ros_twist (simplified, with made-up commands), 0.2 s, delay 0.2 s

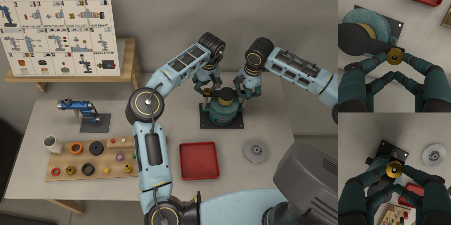R 544 -40 203, 0 0 -100, -90 -44 0, 22, tips 19 -19 130, 19 19 131, -19 5 126, -19 -5 126. L 570 106 204, 0 0 -100, -30 95 0, 23, tips 18 19 130, 19 -20 131, -19 -6 126, -19 5 126. Base. Camera -10 200 1032, 49 5 -87, 2 -100 -4

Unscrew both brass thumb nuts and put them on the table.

right_twist: {linear: {x: 0.038, y: -0.009, z: 0.002}, angular: {x: 0.01, y: -0.04, z: -2.19}}
right_gripper: {position: 0.037}
right_thumb: {thumb_x: 0.000, thumb_y: -0.026, thumb_z: 0.001}
right_index: {index_x: 0.000, index_y: 0.029, index_z: 0.001}
right_middle: {middle_x: 0.000, middle_y: 0.059, middle_z: 0.017}
right_ring: {ring_x: 0.000, ring_y: -0.059, ring_z: 0.017}
left_twist: {linear: {x: -0.011, y: -0.040, z: 0.002}, angular: {x: 0.00, y: -0.01, z: -2.19}}
left_gripper: {position: 0.037}
left_thumb: {thumb_x: 0.001, thumb_y: 0.029, thumb_z: 0.001}
left_index: {index_x: 0.000, index_y: -0.026, index_z: 0.001}
left_middle: {middle_x: 0.000, middle_y: -0.059, middle_z: 0.017}
left_ring: {ring_x: 0.000, ring_y: 0.059, ring_z: 0.017}
cmd_vel: {linear: {x: 0.000, y: 0.000}, angular: {z: 0.00}}
